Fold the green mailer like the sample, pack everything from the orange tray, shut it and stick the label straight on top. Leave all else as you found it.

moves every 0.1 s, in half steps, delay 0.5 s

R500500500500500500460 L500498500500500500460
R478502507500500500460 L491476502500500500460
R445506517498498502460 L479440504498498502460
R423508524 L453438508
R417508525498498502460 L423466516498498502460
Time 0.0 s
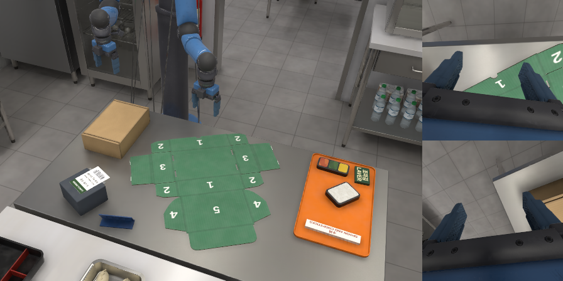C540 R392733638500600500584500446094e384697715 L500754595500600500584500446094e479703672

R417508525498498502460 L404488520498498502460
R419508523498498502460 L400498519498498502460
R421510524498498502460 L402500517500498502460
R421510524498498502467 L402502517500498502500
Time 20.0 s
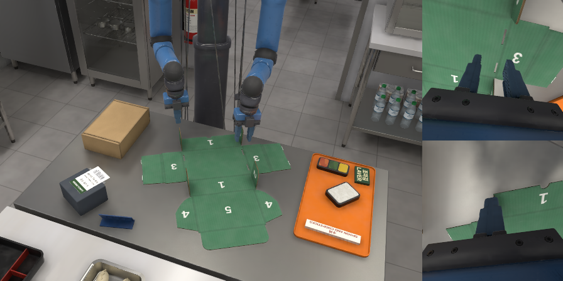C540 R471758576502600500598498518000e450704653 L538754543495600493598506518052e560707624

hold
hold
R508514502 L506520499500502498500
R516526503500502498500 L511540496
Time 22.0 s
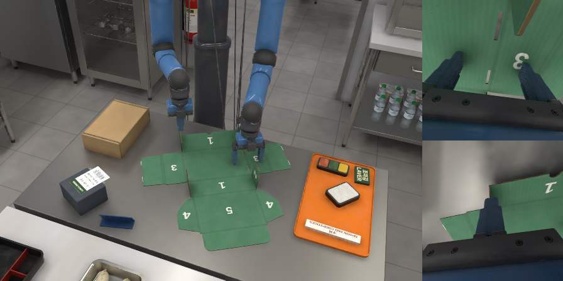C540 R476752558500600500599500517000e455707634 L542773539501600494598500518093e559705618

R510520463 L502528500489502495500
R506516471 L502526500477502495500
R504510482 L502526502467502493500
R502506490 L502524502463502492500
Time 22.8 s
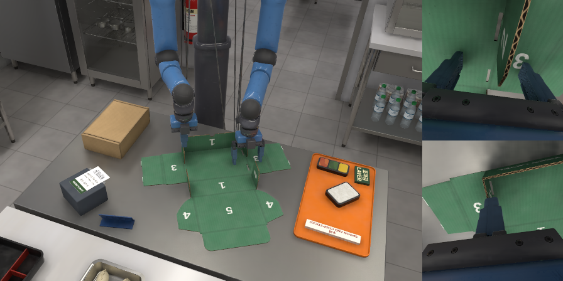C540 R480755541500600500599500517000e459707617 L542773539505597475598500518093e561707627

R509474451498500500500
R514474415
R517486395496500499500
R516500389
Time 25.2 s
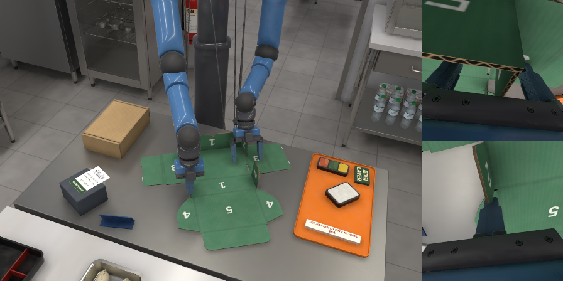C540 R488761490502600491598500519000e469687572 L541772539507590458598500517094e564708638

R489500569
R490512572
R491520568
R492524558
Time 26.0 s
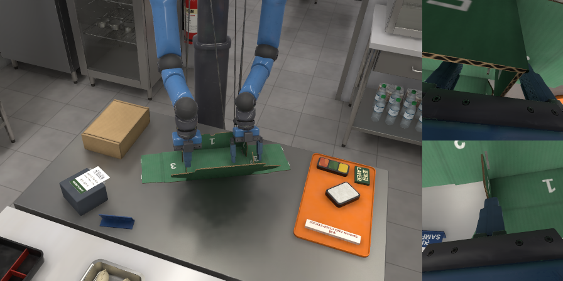C540 R484752516502600490598500519000e464702596 L541772539507590457599500516094e563708638

hold
hold
hold
L507510487483498494500
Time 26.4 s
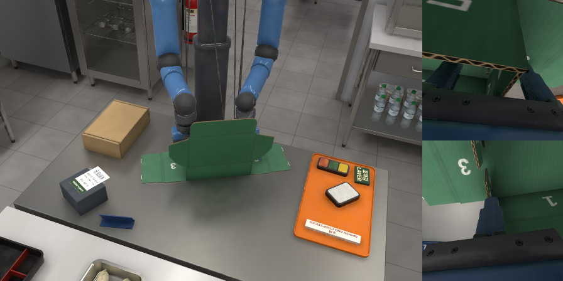C540 R483755523502600491598500519000e462704604 L541772539507590458599500516094e564708638

L508492473471500494460
L505492479477500495460
L502496490486500497460
L500500498494500499460
L500502500498500500460
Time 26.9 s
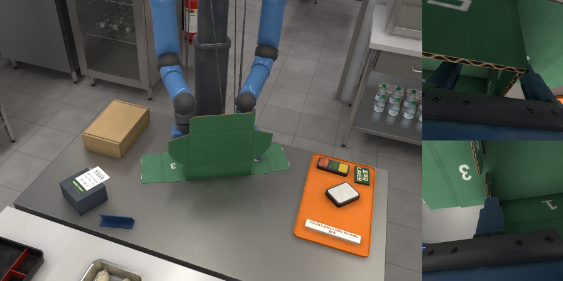C540 R483755524502600491598500519000e462705605 L541772538508589454599499516094e564708639

L500504500498500500460
L500504498498500500460
L500504500500500500468
hold
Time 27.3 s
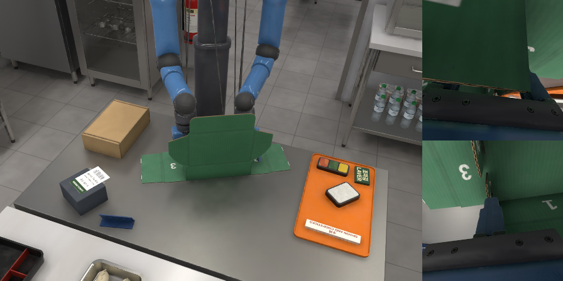C540 R483755523502600492598500519000e462705605 L542770535509583445599499516061e565708641

hold
hold
hold
R480478516
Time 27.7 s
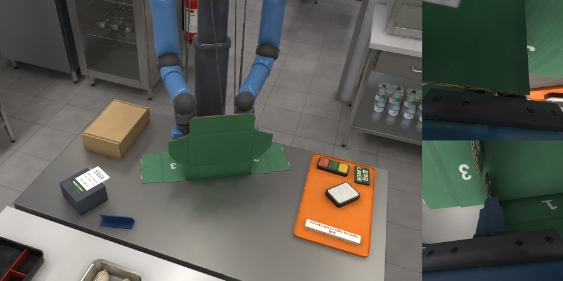C540 R483755523502600492598500519000e462705605 L542770535509583445599499515011e565708641

R458456532
R431466524502500500500
R408488507506502501500
R398500496508504502500 L502504500500498502500
R397506494508502502500 L502504500499498506500
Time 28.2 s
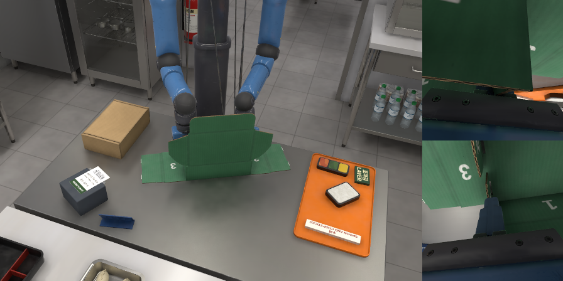C540 R483755524502600492598500519000e462705607 L542770535509583445599500515007e565708641

R401520493506502501500 L502504500498500508500
R410538493505502503500 L504504501498500508500
R420558493503502503500
R433572489503502503500
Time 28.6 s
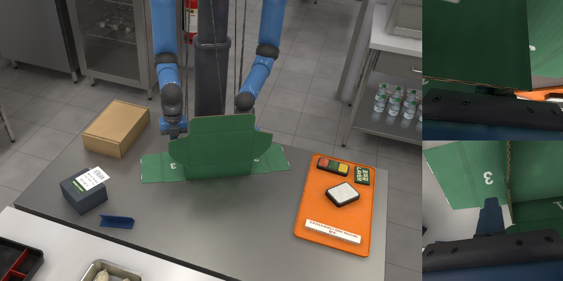C540 R463749528502600495598499517000e458706609 L542770535509583445599500516007e565708641

R453586490
R475588494
R500556500
R518514502498500500500
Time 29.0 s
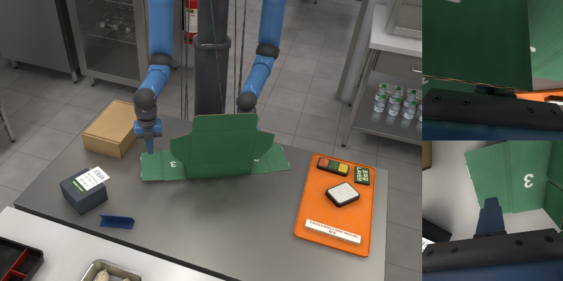C540 R443757527501600499599499516000e453705606 L542770535505583444599505516007e565708642

R520484502497500493500 L500506500500500498500
R514464501497500485500 L500506500501500496500
R518448502496500479500 L498506500501500494500
R526436504493502476500 L498504500501500494500
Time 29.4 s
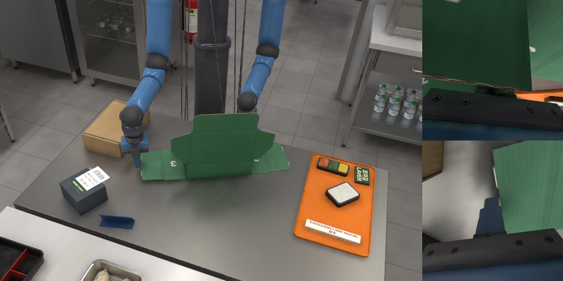C540 R436773526500600501599499515000e452704604 L542770535505583444599504516007e565708642

R538428506491502474500
R551426509491502476500
R567430511492502482500
R579440513493502486523
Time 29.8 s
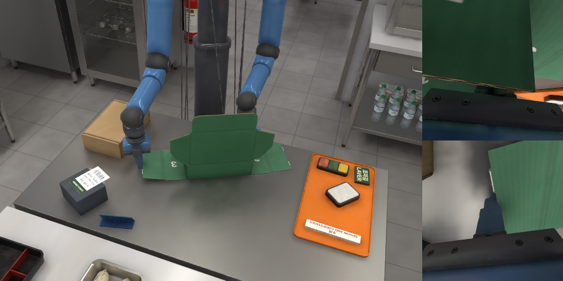C540 R441766527510599498598490516000e451705606 L542770535508583445599501516007e565708641

R571462511494502490500
R558482508493502496540
R549492509494502501540
R543496507495502503540
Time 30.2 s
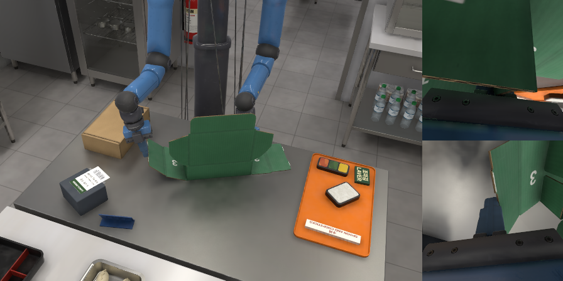C540 R449752528525596491596476515000e453706611 L542770535509583445599500516007e565708641

R541502507495500505540
R540508505494500507540
R534512503494502509540
R530516504494502511536
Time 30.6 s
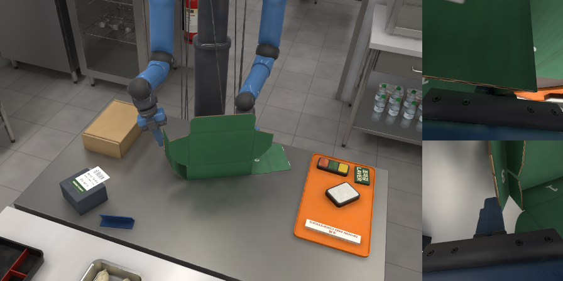C540 R465744531529594484595473515014e455707617 L542770535509583445599500516007e565708641

R530518504493500513500
R530520504493500515500
R524524503494500517500
R518530500496500518500
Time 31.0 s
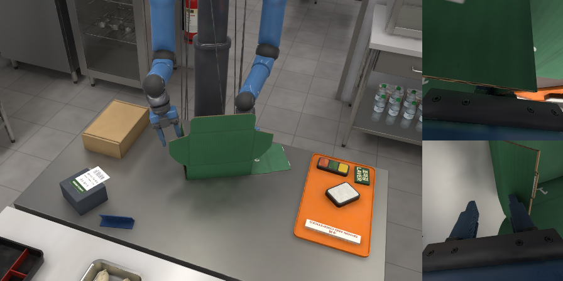C540 R472745532524595481596478515065e457708621 L542770535509583445599500516007e565708641

R511544494495500513500
R507558487492500508500
R504566482489500504500
R502564482490500500460
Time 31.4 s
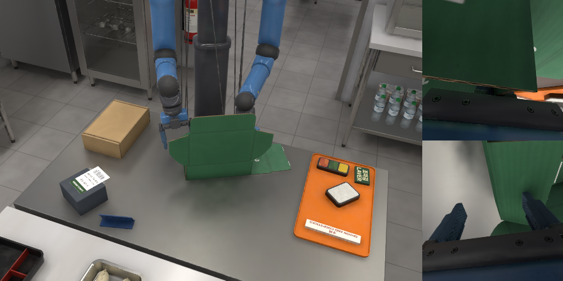C540 R479749533512596475598492515093e457708624 L542770535509583445599500516007e565708641

R500544490492500498460
R499524494494500499460
R499516496496500501500
R499514496496500501460
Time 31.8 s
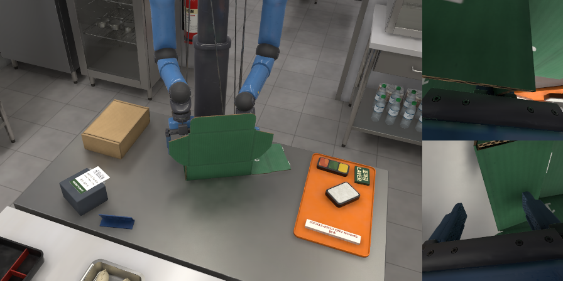C540 R481759531505596471599499516094e457708625 L542770535509583445599500516007e565708641

R499514496496500499460
R498514498496500499460
R498510498498500502460
R496506499500500502460
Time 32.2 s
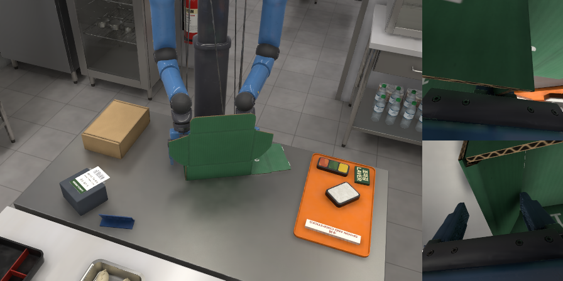C540 R481768529506594466599499516072e457708626 L542770535509583445599500516007e565708641

R492506498500500502469
hold
hold
hold
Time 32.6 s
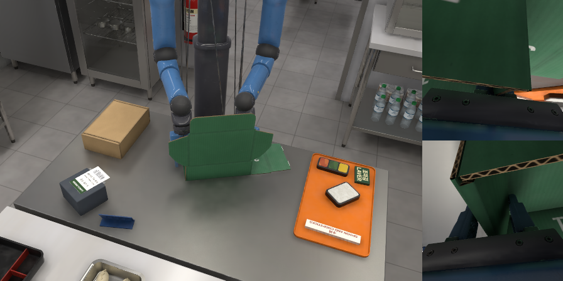C540 R482770529507593463599499516032e457708627 L542770535509583445599500516007e565708640

hold
hold
R505506495486500497497
R506506489472500496500
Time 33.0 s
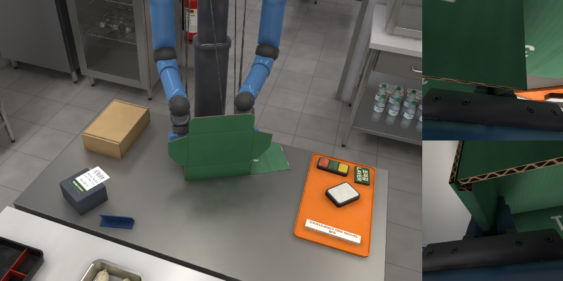C540 R481770528507593463599498516013e457708627 L542770535509583445599500516007e565708641

R504516491479500495500
R503528497490500498508
R502538498494502499500
R502540500
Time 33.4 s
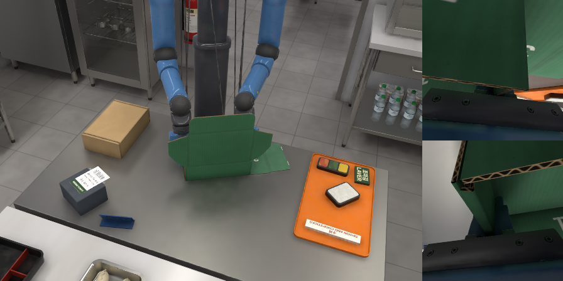C540 R481770528507591459599500516013e456708628 L542770535509583445599500516007e565708641

R502540500
hold
R502528498
R502518498
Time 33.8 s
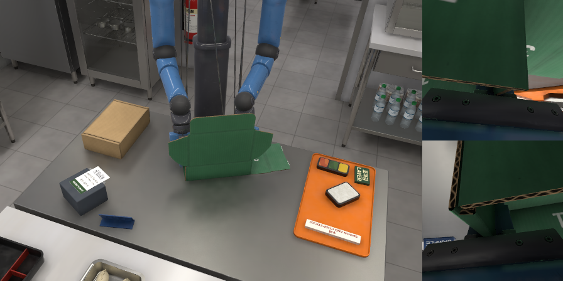C540 R481770527508587452599500516014e456708631 L542770535509583445599500516007e564708640

R502508498
R502500498
R502498498
hold
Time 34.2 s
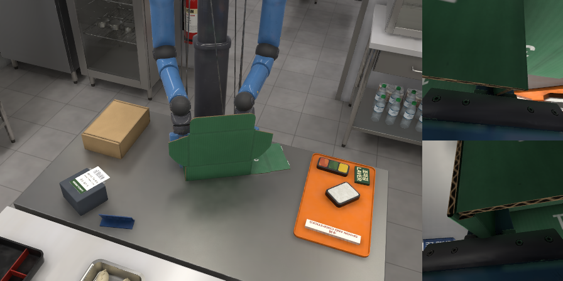C540 R481770527508588452599500516014e456708630 L542770535509583445599500516007e564708640

hold
L502504500498500500519
hold
hold
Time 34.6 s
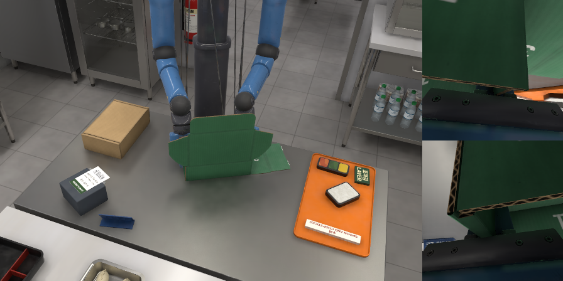C540 R481770527508587452599500516014e455708631 L542770535509583445599500516007e565708641

hold
hold
hold
hold
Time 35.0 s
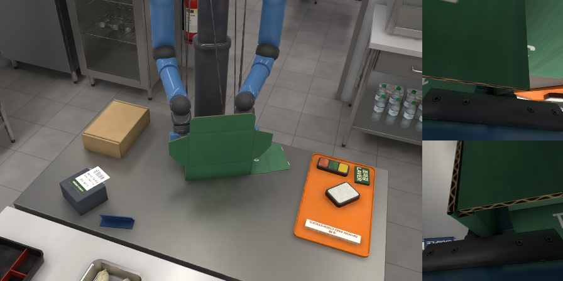C540 R481770527508587452599500516014e455708632 L542770535509583445599500516015e565708641

L500504500
hold
hold
R502500498496500499490 L500458498
L500416498502500500500
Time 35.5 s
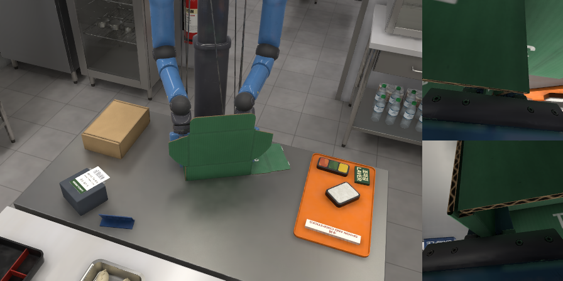C540 R481770527508587452599500516014e455708632 L542770535509583445599500516026e565708641

L508402502514500503500
L521412509528500504475
L551444521534500505500
L581480534538498506500
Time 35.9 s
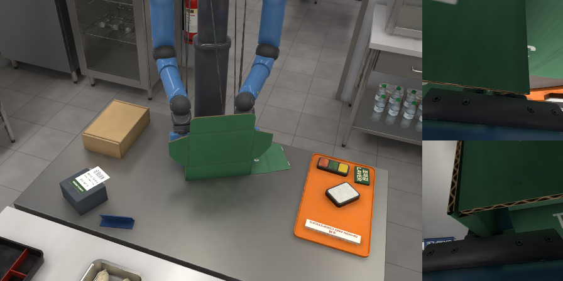C540 R481770527508587452599500516014e455708632 L542764535509583445599500516026e565708641

R500502498498500498500 L596500539538498506500
R500500498499500494500 L597506542538498506500
R498500498497500493500 L594520539538500506500
R498500498498500491500 L589538534536500506500
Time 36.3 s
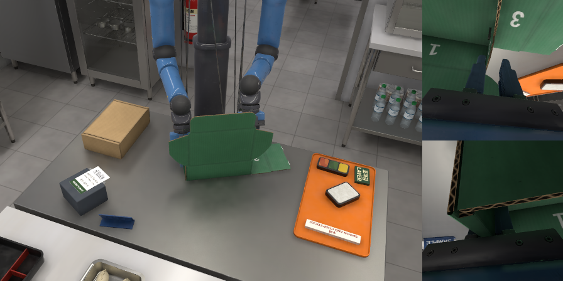C540 R481770527508587451599500516013e455708632 L547749537507591460599500515026e563708637

L578556525526498504500
L568572519514498501500
R500502498498500500500 L548588513506500499500
L527588506
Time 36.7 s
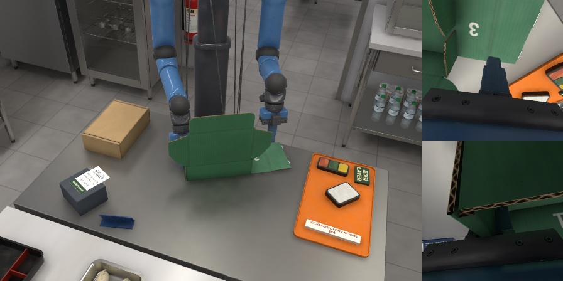C540 R481770527511587452599496516013e455708632 L571752547501599490599500516000e564708632

L502556500
L482516496
R500500500498500502500 L480484496497500505500
R502502500497500503500 L484464497493500515500
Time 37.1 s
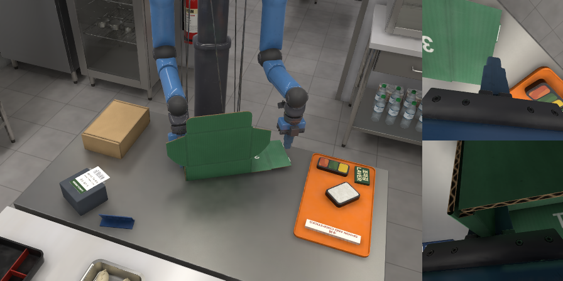C540 R481770527512587453599495516013e455708632 L583766550500600500599500517000e566707628

R506502501497500503500 L482446496487500520500
R506500501497500503500 L474434496483498521500
L462426494483498521500
L449424491484498519500
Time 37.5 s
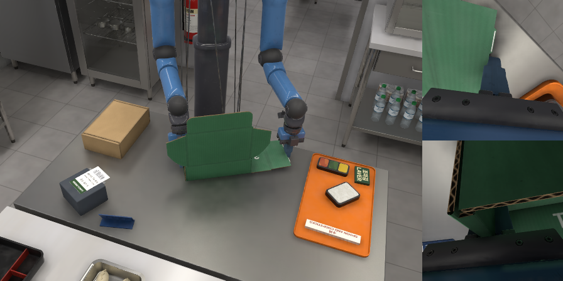C540 R481770527511587452599497516013e455708632 L582772550499600499599501517000e566707628

L431428487486498515500
L421438487488498510523
R500502498 L431462489491498504500
L445482490491498502540
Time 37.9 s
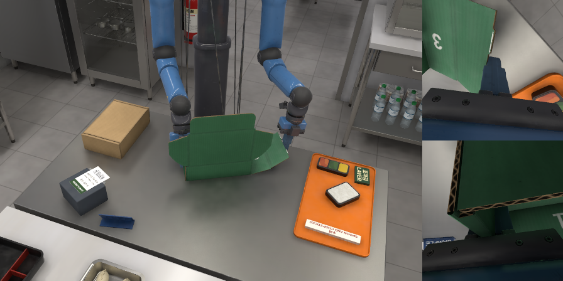C540 R481770527508587451599500516013e455708632 L576758548484598488597518517000e565708632

R500500498 L453490490494498499540
L455494492497498495540
L457502491497500493540
L461508491496500491540
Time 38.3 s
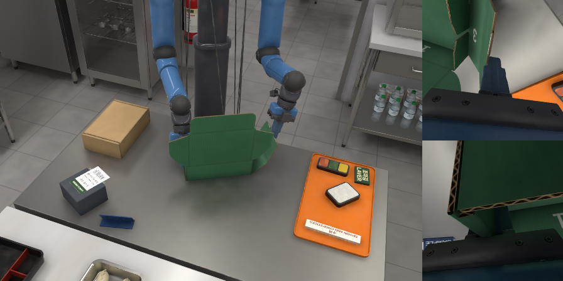C540 R481770527508587452599500516013e455708632 L560745546477595478595526516000e564708636

L467510493496498489540
L473514494499498487536
L471518494499500485500
L469520493498500483500
